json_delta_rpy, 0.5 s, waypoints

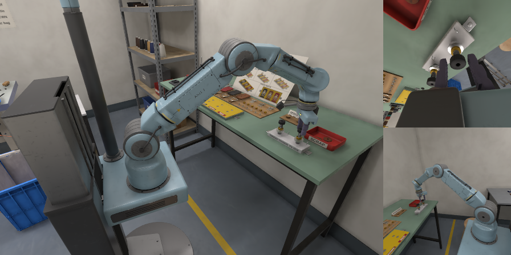R 684 -85 938, 0 -1 -100, -46 -89 1, 36. Base. Camera 24 -607 1386, 29 81 -52, 93 -36 -3

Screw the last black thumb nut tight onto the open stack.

{"arm": {"position": {"x": -19.5, "y": -1.6, "z": -0.6}, "rotation": {"roll": 0.4, "pitch": 0.2, "yaw": 64.5}}}
